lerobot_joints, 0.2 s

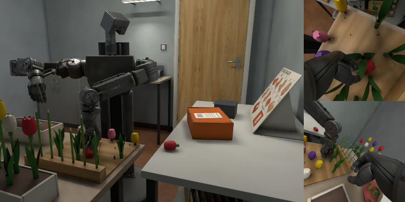R joints 53 91 -45 137 74 -46 40, 440 -249 198, 19 24 -95, 93 27 26, 18, tips 13 24 104, 18 54 105, 3 55 106, -10 55 102, -23 57 92. L joints 93 4 -109 68 96 -69 -156, 584 -47 36, 53 -42 -74, 56 -48 67, 20, tips 13 -23 104, 18 -56 105, 4 -55 105, -10 -56 102, -23 -58 92. Torso joints 596. Base. Camera 1402 179 413, -97 4 -23, 4 100 0
{"right_j1.pos": 52.6, "right_j2.pos": 90.8, "right_j3.pos": -45.0, "right_j4.pos": 136.6, "right_j5.pos": 73.9, "right_j6.pos": -45.7, "right_j7.pos": 40.1, "right_grip.pos": 22, "right_thumb_x.pos": 12.6, "right_thumb_y.pos": 23.8, "right_thumb_z.pos": 104.4, "right_index_x.pos": 18.1, "right_index_y.pos": 54.0, "right_index_z.pos": 105.3, "right_middle_x.pos": 2.9, "right_middle_y.pos": 55.1, "right_middle_z.pos": 105.6, "right_ring_x.pos": -10.2, "right_ring_y.pos": 55.4, "right_ring_z.pos": 101.8, "right_little_x.pos": -23.2, "right_little_y.pos": 56.6, "right_little_z.pos": 91.6, "left_j1.pos": 92.7, "left_j2.pos": 4.4, "left_j3.pos": -109.0, "left_j4.pos": 68.3, "left_j5.pos": 96.4, "left_j6.pos": -69.0, "left_j7.pos": -156.2, "left_grip.pos": 24, "left_thumb_x.pos": 12.8, "left_thumb_y.pos": -23.3, "left_thumb_z.pos": 104.3, "left_index_x.pos": 17.5, "left_index_y.pos": -55.7, "left_index_z.pos": 105.4, "left_middle_x.pos": 3.6, "left_middle_y.pos": -55.4, "left_middle_z.pos": 105.5, "left_ring_x.pos": -10.4, "left_ring_y.pos": -56.2, "left_ring_z.pos": 102.2, "left_little_x.pos": -23.1, "left_little_y.pos": -57.8, "left_little_z.pos": 92.1, "t1.pos": 595.5, "forward.pos": 0.0, "left.pos": 0.0, "turn_left.pos": 0.0}

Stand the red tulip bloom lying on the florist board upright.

{"right_j1.pos": 52.6, "right_j2.pos": 90.8, "right_j3.pos": -45.0, "right_j4.pos": 136.6, "right_j5.pos": 73.9, "right_j6.pos": -45.7, "right_j7.pos": 40.1, "right_grip.pos": 23, "right_thumb_x.pos": 12.4, "right_thumb_y.pos": 23.8, "right_thumb_z.pos": 104.3, "right_index_x.pos": 18.1, "right_index_y.pos": 54.0, "right_index_z.pos": 105.3, "right_middle_x.pos": 2.9, "right_middle_y.pos": 55.0, "right_middle_z.pos": 105.6, "right_ring_x.pos": -10.2, "right_ring_y.pos": 55.4, "right_ring_z.pos": 101.8, "right_little_x.pos": -23.3, "right_little_y.pos": 56.3, "right_little_z.pos": 91.6, "left_j1.pos": 92.6, "left_j2.pos": 4.2, "left_j3.pos": -109.0, "left_j4.pos": 68.1, "left_j5.pos": 96.4, "left_j6.pos": -68.9, "left_j7.pos": -156.3, "left_grip.pos": 23, "left_thumb_x.pos": 12.9, "left_thumb_y.pos": -24.3, "left_thumb_z.pos": 104.3, "left_index_x.pos": 17.5, "left_index_y.pos": -54.2, "left_index_z.pos": 105.4, "left_middle_x.pos": 3.6, "left_middle_y.pos": -53.9, "left_middle_z.pos": 105.5, "left_ring_x.pos": -10.4, "left_ring_y.pos": -54.6, "left_ring_z.pos": 102.2, "left_little_x.pos": -23.1, "left_little_y.pos": -56.3, "left_little_z.pos": 92.1, "t1.pos": 595.5, "forward.pos": 0.0, "left.pos": 0.2, "turn_left.pos": 0.0}
